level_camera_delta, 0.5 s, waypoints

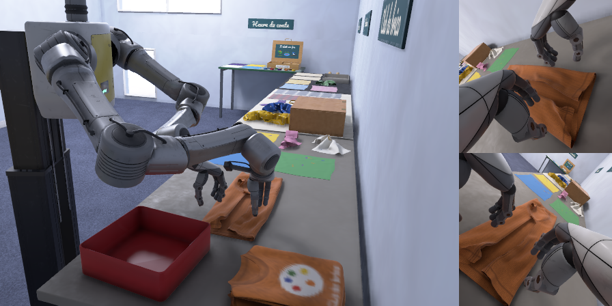R 91 503 978, 0 100 0, 16 0 99, 44, tips 14 21 134, 25 81 136, 6 81 135, -11 82 131. L -45 503 1017, 0 100 0, -79 0 -61, 45, tips 14 -20 134, 25 -81 136, 7 -81 135, -11 -82 132. Base. Camera 586, 1 33 94, 100 -3 0

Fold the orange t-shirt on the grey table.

R493550478504500499499t500500500i500500500m500500500r500500500 L498548473502509497501t500500500m500500500r500500500
